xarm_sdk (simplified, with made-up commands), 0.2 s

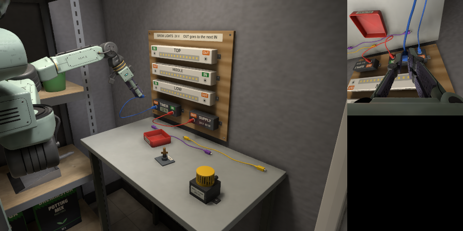R 800 280 1013, 47 -19 -86, 38 93 0, 13. Base. Camera 80 -639 1323, 68 64 -35, 68 -73 -2
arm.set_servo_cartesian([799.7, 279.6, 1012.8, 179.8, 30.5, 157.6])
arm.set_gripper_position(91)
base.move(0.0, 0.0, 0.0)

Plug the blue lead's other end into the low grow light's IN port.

arm.set_servo_cartesian([825.8, 293.2, 1026.8, 179.8, 30.5, 170.1])
arm.set_gripper_position(0)
base.move(0.2, 0.0, 0.0)
